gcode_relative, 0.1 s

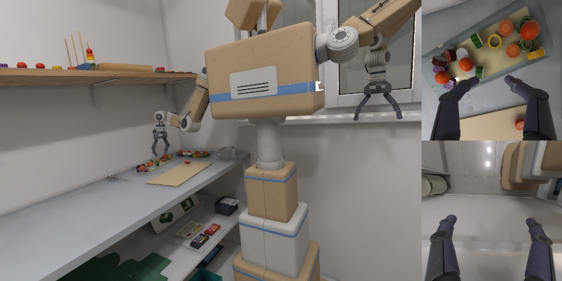R 248 -382 227, 0 0 -100, 0 100 0, 126, tips 0 -74 146, 0 74 147. L -1 718 82, -5 16 -99, 98 -16 -8, 46, tips 0 32 146, 0 -31 147. Base. Camera -919 -366 381, 79 59 -18, 57 -81 -12

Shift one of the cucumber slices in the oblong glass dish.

T1 G91 G1 X0.0 Y0.3 Z0.1
T2 G91 G1 X-6.2 Y21.5 Z-0.3 A0.1 B-1.2 C6.7 S46.4
